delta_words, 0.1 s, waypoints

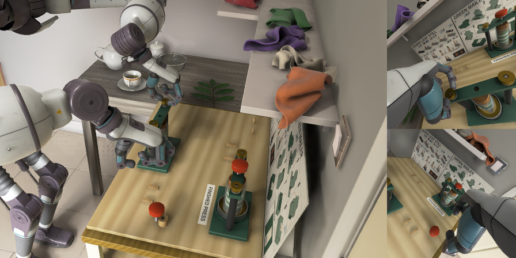R -90 611 672, 2 100 1, 99 -2 13, 29, tips 24 24 134, 25 92 135, 8 54 93. L -62 651 1057, 2 100 1, -100 2 -4, 5, tips 9 -40 134, 40 -74 135, 9 -56 87. Base. Camera 841, 3 58 81, 100 -6 0

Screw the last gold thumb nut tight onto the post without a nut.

R up 1 away 1t500500500i500500501m500500500 L right 1 away 1 tipaway 0 open 4t500503499i501496499m500500499 B500500500
